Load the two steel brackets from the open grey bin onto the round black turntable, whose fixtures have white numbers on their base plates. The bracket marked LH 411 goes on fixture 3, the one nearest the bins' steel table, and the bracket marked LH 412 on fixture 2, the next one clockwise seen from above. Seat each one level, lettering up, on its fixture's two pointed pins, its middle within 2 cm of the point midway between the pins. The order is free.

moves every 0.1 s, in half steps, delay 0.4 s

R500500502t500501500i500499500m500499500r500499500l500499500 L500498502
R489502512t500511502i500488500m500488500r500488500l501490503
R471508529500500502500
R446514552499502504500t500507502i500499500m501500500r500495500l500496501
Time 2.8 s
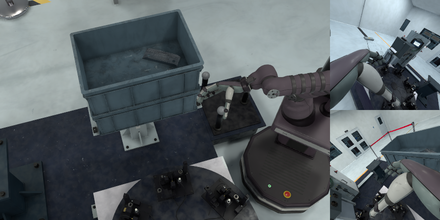C559 R544792430444547432426508567114t515476637i521609641m504609641r487610636l472611618e686761446 L662811355412544515515497599114t515524637i521391641m504391641r487390636l472389618e770752434

R426520572500502508500t500513502i500497500m500499500r500497500l500498500
R409522585501504513500t500501500i500498500m500497500
R401522590502504519500
R395518590503508523500m500497500
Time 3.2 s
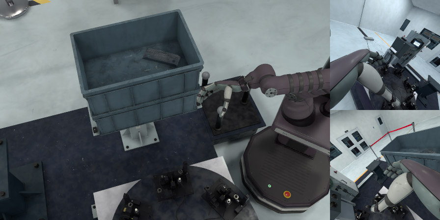C559 R542793433443547432426508567098t515486639i521598641m504599641r487599636l473602621e684759447 L662811355412544515515497599114t515524637i521391641m504391641r487390636l472389618e770752434

R394516588504510528500
R394510588504514529500
R394508586502518527500
R394502586501524523500
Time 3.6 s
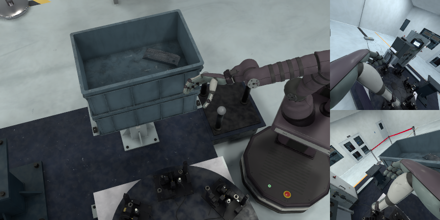C559 R526797446439543434427502568094t515488640i521597641m504597641r488598636l473601621e669750460 L662811355412544515515497599114t515524637i521391641m504391641r487390636l472389618e770752434

R396500588501532516500 L502500500
R403500592498538510500e407516503
R412502600497542504500e415518517
R424506609495542497500e423520545
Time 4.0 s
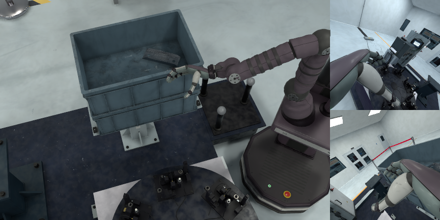C559 R507798461428535440433489574095t515487640i521597641m504597641r488597636l473601621e649746477 L662811355412544515515497599114t515524637i521391641m504391641r487390636l472389618e770752434

R433512615493542492500e430522569
R442520619492540488500
R450526622493538484500
R457528626492538478500
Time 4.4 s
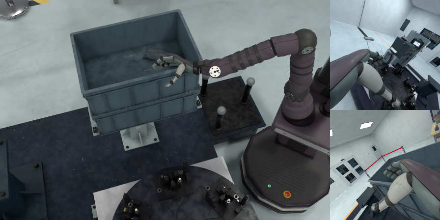C559 R488799481414530460454487588095t515487640i521597641m504597641r488597636l473601621e629750482 L662811355412544515515497599114t515524637i521391641m504391641r487390636l472389618e770752434

R465528628491536474500
R472532625492534470500
R478536622492532468500
R488544616493530466500
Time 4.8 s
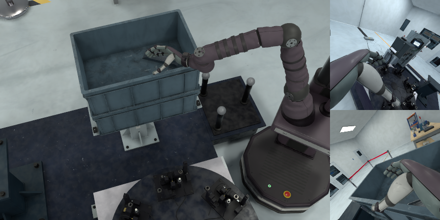C559 R479802499409535477472493596095t515487640i521597641m504597641r488597636l473601621e621753491 L662811355412544515515497599114t515524637i521391641m504391641r487390636l472389618e770752434

R500552608494530462500
R512560601494528460500
R518564590496526460500
R523568585498526461500
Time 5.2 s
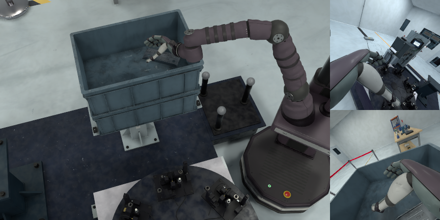C559 R474809522414550493492501600095t515487640i521597641m504597641r488597636l473601621e612759502 L662811355412544515515497599114t515524637i521391641m504391641r487390636l472389618e770752434

R524570581498526459500
R526578579500524459500
R529590578500524461500
R532600572503520468500
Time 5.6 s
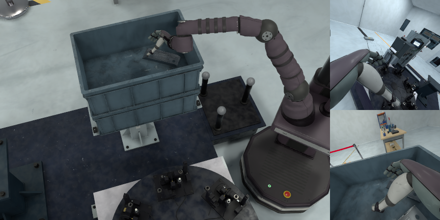C559 R476821539427569504509504599095t515487640i521597641m504597641r488597636l473601621e605766511 L662811355412544515515497599114t515524637i521391641m504391641r487390636l472389618e770752434

R530604561503516476500
R525596546503510484500
R520582531
R513556517501502496500
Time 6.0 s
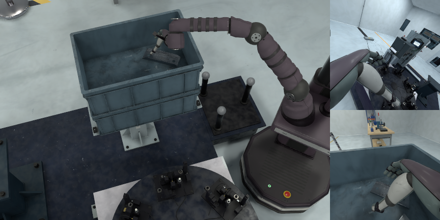C559 R481836554447584513524500597095t515487640i521597641m504597641r488597636l473601621e596776517 L662811355412544515515497599114t515524637i521391641m504391641r487390636l472389618e770752434

hold
R504508503
hold
hold
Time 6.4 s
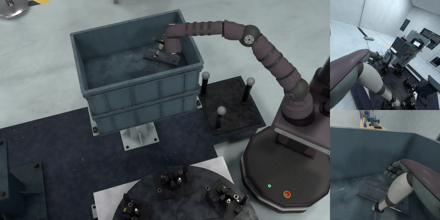C559 R485852561456588517530497595095t515487640i521597641m504597641r488597636l473601621e592784520 L662811355412544515515497599114t515524637i521391641m504391641r487390636l472389618e770752434

hold
hold
R504496499
R504494499
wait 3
R502516500
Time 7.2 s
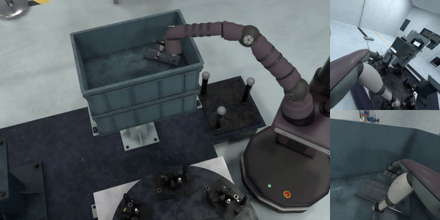C559 R486855562456588517530496595095t515487640i521597641m504597641r488597636l473601621e591785521 L662811355412544515515497599114t515524637i521391641m504391641r487390636l472389618e770752434

R504534503500502500500
R504554503
R504558503
R504552501
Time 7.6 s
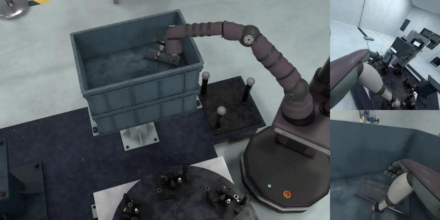C559 R486854562456588517530496595095t515487640i521597641m504597641r488597636l473601621e591784521 L662811355412544515515497599114t515524637i521391641m504391641r487390636l472389618e770752434

R504538501
R502522498
hold
hold
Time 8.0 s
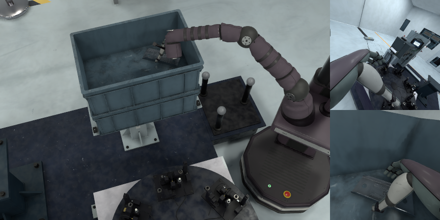C559 R486863563457588517531496595095t515487640i521597641m504597641r488597636l473601621e590787522 L662811355412544515515497599114t515524637i521391641m504391641r487390636l472389618e770752434

hold
Rt500506500i500495500m500494500r499494500l500495500
Rt500512500i500489500m500488500r499488500l500489500
Rt500512500i500488500m500488500r499487500l500489500
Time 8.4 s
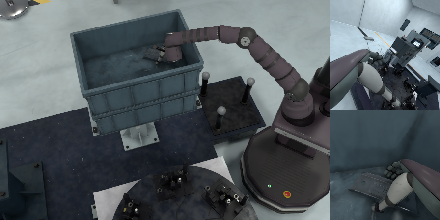C559 R487867563457588518531496595095t515487640i521597641m504597641r488598636l473601621e589789522 L662811355412544515515497599114t515524637i521391641m504391641r487390636l472389618e770752434

Rt500511500i500488500m500488500r499487501l500489500
Rt500498500i500488500m500488500r499488501l500489500
Rt500503500i500499500m500500499r500493501l500495500
Rt500515500i500497499m500501499
Rt501531498i500494498m500500498r499499500
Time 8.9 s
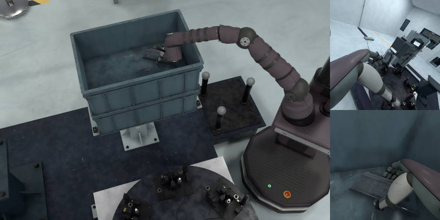C559 R487867563457588518531496595073t515498640i521586641m504585641r488589635l473589621e588789522 L662811355412544515515497599114t515524637i521391641m504391641r487390636l472389618e770752434

Rt502535496i499485497m500493498
R500502498t502530497i499482497m500490498r499497500l500498500
Rt502531496i499478496m500486498
hold
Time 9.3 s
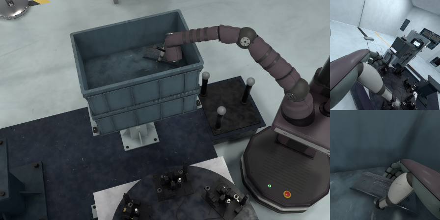C559 R487866563457588518531495595066t515502640i521583641m504583640r488583636l473583621e589789522 L662811355412544515515497599114t515524637i521391641m504391641r487390636l472389618e770752434

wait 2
R501480496
R499456496
R496418491
R494388482t501533495r500496499l500498500
R492370470
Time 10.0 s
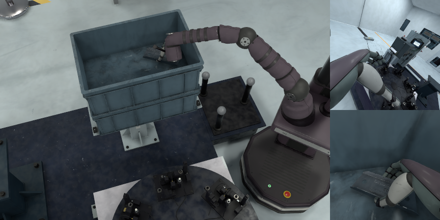C559 R487867563457588518531495595064t516504640i521583640m504582640r488583635l473582621e589789522 L662811355412544515515497599114t515524637i521391641m504391641r487390636l472389618e770752434

R490364461498500502500
R494364452
R499366445
R506372434498498500500
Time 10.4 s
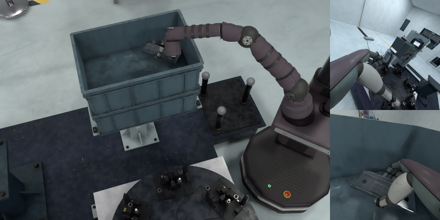C559 R485854561457588518531496595064t516503640i520582640m504582640r487582636l473582621e590785521 L662811355412544515515497599114t515524637i521391641m504391641r487390636l472389618e770752435

R512376425496498499500
R520384416
R526392407496500499500t500533496i500481497m501489498
R534402399
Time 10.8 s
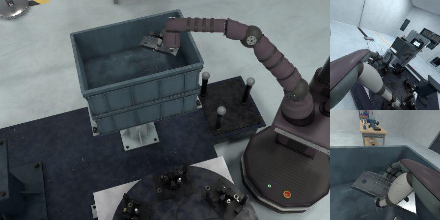C559 R484829551456588516531498595064t516503640i520582640m504582640r487582636l473581621e593778514 L662811355412544515515497599114t515524637i521391641m504391641r487390636l472389618e770752434

R539412394496500499500
R542420390
R545428385496498499500
R547436381
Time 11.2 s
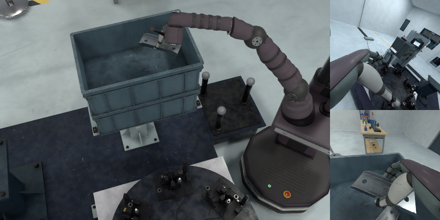C559 R487813538456589515530499595064t516503640i521582640m504582640r487582636l473581621e594774509 L662811355412544515515497599114t515524637i521391641m504391641r487390636l472389618e770752434

R552444378
R553454376498498500500t499534495
R555466375
R557484373496498499500e513486478
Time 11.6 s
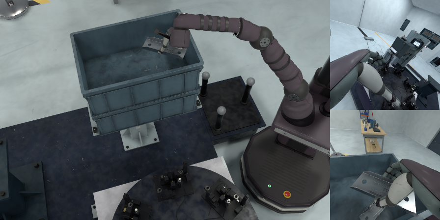C559 R493800519456589513530501595064t516503640i521582640m504582640r487582636l473581621e598768502 L662811355412544515515497599114t515524637i521391641m504391641r487390636l472389618e770752434

R559500374
R562520378
R562538382
R562552388
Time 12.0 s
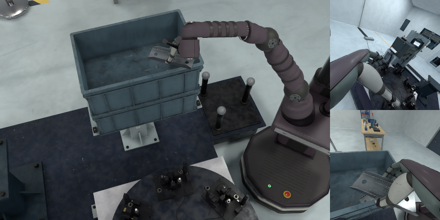C559 R502793498456589512529501596064t515503640i521582640m504582640r487582636l473581621e602763496 L662811355412544515515497599114t515524637i521391641m504391641r487390636l472389618e770752434

R562564390
R563572397
R562578399
R559580402500498498500
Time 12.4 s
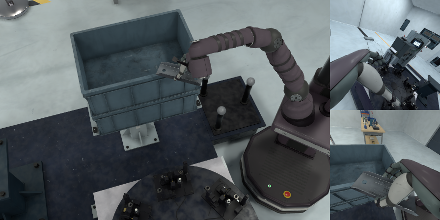C559 R512797477456589511529502596064t514503640i521582640m504582640r487582636l473582621e605761493 L662811355412545515515497599114t515524637i521391641m504391641r487390636l472389618e770752434

R557582404
R557584406t501533495r501497500
R557586406e466524458
R557588406502500500500e468522446
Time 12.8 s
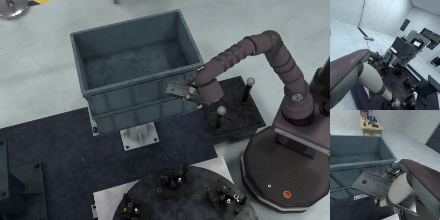C559 R522810459456589511529502596064t514503640i521582640m504582640r487582636l473582621e604762491 L662811355412545515515497599114t515524637i521391641m504391641r487390636l472389618e770752435

R557588406e470524437
R555588405e470528430
R554588407502498498500e473532423
R554588407e477534417
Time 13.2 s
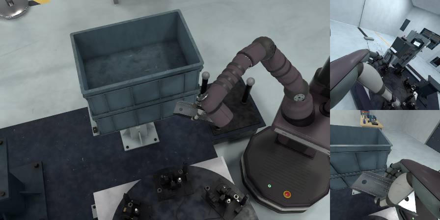C559 R531825443456589511528502596064t515503640i521582640m504582640r488582636l473582621e598766486 L662811355412545515515497599114t515524637i521391641m504391641r487390636l472389618e770752435

R554588407502498498500e482538410
R554590409502500500500e480546410
R554592409502500500500e485550405
R553594411502500500500e490554402
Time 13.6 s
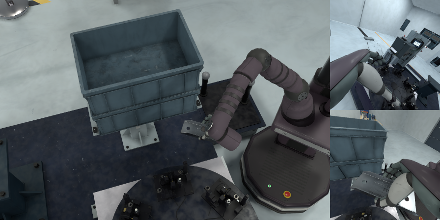C559 R539841426456589513528500596064t515503640i521582640m504582641r488582636l473582621e592770474 L662812355412545515515497599114t515524637i521391641m504391641r487390636l472389618e770752434

R553594411502498498500
R551596415t502533495m500489497l499498500
R550598417502500500500
R547602420502500500500
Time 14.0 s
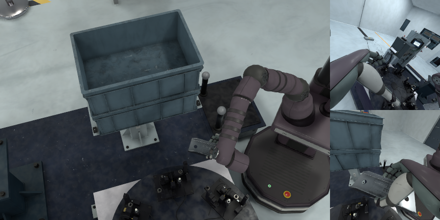C559 R548857411456589514528498596064t515503640i521582640m504582641r488582636l473582621e589778459 L662811355412544514515497599114t515524637i521391641m504391641r487390636l472389618e770752435

R549604422
R545604432
R541602443
R531588461
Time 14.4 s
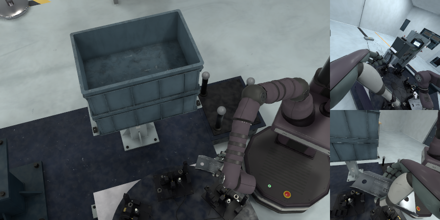C559 R556874396456588516528496596064t516503640i521582640m504582640r488582636l472581621e588789443 L662811355412544514515497599114t515524637i521391641m504391641r487390636l472389618e770752435

R521572478
R510542492r500496499l501498500
hold
hold
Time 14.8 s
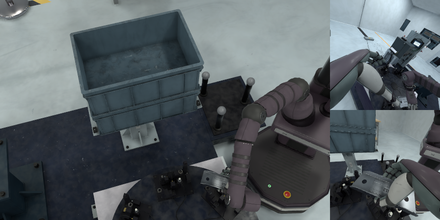C559 R563892384456588517528496596064t516503640i521582640m504582640r488582636l472581621e589804429 L662812355412544515515497599114t515524637i521391641m504391641r487390636l472389618e770752435

R502496500
hold
R502498502
R501510504498500498500
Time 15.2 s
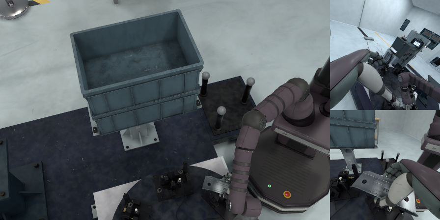C559 R565900382456588516528496596064t516503640i521582640m504582640r488581636l472581621e590811424 L662811355412544515515497599114t515524637i521391641m504391641r487390636l472389618e770752435

R498522508497498495500t499533495
R498534508495498495500
R499538506
R501538504
R502536502
R502532502
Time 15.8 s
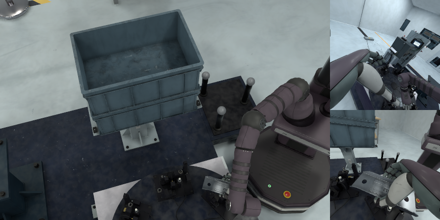C559 R565902382457589516527496596064t516503640i521582640m504582640r488581636l472581621e589812425 L662811355412544515515497599114t515524637i521391641m504391641r487390636l472389618e770752435

R502530500
R502528500
R502524500
R502522502
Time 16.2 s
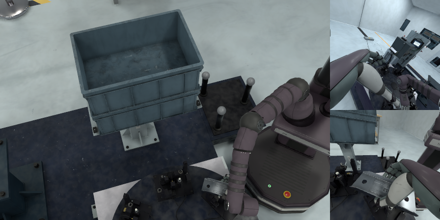C559 R565910383458590514527497596064t515503640i521582640m504582640r488582636l472581621e588816424 L662812355412544515515497599114t515524637i521391641m504391641r487390636l472389618e770752435

R502520502
R502518500
R502514500
R502508500
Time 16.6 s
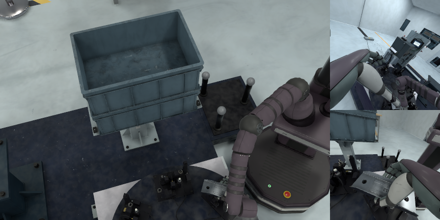C559 R565914383458590514527497596064t515503640i521582640m504582640r488582636l472581621e588819423 L662811355412544515515497599114t515524637i521391641m504391641r487390636l472389618e770752435

R502502500498500498500
hold
hold
hold
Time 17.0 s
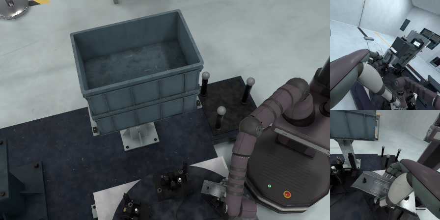C559 R565918383458590514527497596064t516503640i521582640m504582640r488582636l472581621e589821423 L662811355412544515515497599114t515524637i521391641m504391641r487390636l472389618e770752435

R502496500
hold
hold
hold
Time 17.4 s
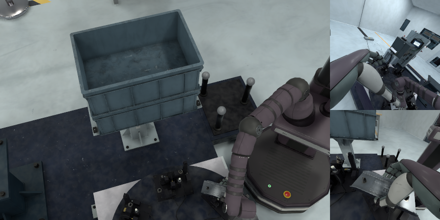C559 R565918383459590514527497596064t516503640i521582640m504582640r488582635l472581621e588821423 L662812355412544515515497599114t515524637i521391641m504391641r487390636l472389618e770752434

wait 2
Rt498533495l501499500
hold
R502498502500500500500t498524498i499487499m500492499r500498500
Rt500507500i500496500m500498500r500499500
Rt500499500i500501500m500501500r500501500l499501500
Rt500497500i500503500m500503500r500503500l499504500
Rt500494500i500505500m500505500r500506500l499507500
Rt500483499i500517500m500517500r500516500l500515500
Ri500513500m500513500r500513500
Rt499491500i500508500
Rt499500500l500505500
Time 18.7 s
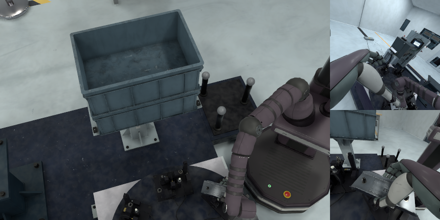C559 R565918383459590514527497596068t516500640i521584641m504583640r488583636l472582621e588821423 L662811355412544515515497599114t515524637i521391641m504391641r487390636l472389618e770752435

R500498500
hold
hold
hold
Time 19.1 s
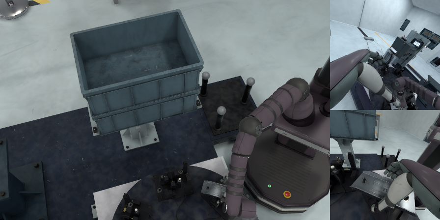C559 R565918383459590514527497596099t515484640i521598641m504598641r488598636l472597621e588821423 L662811355412544515515497599114t515524637i521391641m504391641r487390636l472389618e770752435

hold
hold
R501500504
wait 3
R500496502t500499500i500501500m500501500r500502500l500501500
R500480500t500490498i500512500m500512500r500512500l500511497
R500458502
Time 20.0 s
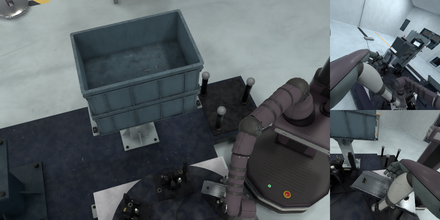C559 R565918383459590514527497596096t515486640i521598641m504598641r488598636l472601621e588821423 L662811355412544515515497599114t515524637i521391641m504391641r487390636l472389618e770752435

R492424507t500492498r500509500
R483396515t500497499
R475376523
R473368533
